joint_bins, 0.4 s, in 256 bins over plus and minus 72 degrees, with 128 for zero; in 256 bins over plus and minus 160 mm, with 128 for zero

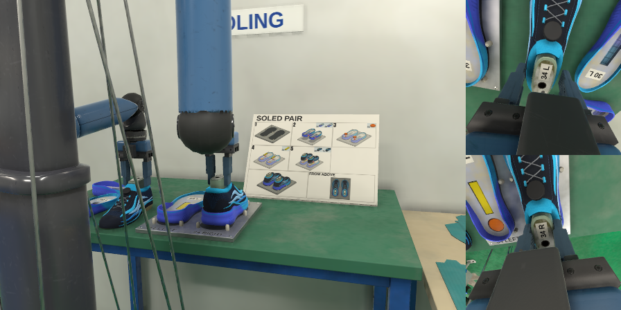R joints -27 -13 119 0 -107 15, 323 -91 976, 0 0 -100, 21 -98 0, 32. L joints -3 -16 116 0 -100 -162, 336 203 940, 0 0 -100, -26 96 0, 56. Torso joints 841. Base. Camera -522 -598 1205, 86 48 -17, 48 -88 -2

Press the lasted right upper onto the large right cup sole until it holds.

128 129 127 128 128 128 55 128 128 127 128 128 128 152 128 128 128 128
